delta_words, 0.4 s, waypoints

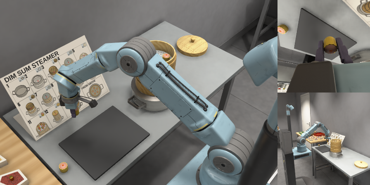R -258 953 837, -1 100 -1, 3 1 100, 30. Base. Camera 1085, 0 70 71, 100 -1 0

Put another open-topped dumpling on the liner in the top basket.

R right 106 up 78 away 70 ccw 13 close 1
